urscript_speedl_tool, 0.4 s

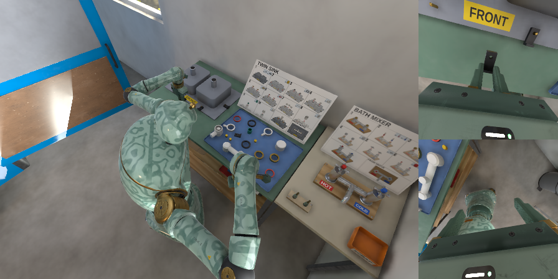R 95 775 282, 0 100 0, 12 0 -99, 110. L -215 968 992, 0 100 -1, 74 0 -67, 21. Base. Camera 1067, -2 83 56, 100 3 0

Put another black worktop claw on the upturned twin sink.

speedl(in_tool([0.000, 0.000, 0.000, 0.00, 0.00, 0.00]), a=5) # right
rq_move(0) # right
speedl(in_tool([0.000, 0.000, 0.000, 0.00, 0.00, 0.00]), a=5) # left
rq_move(225) # left
set_base([-0.110, 0.153, 0.003])
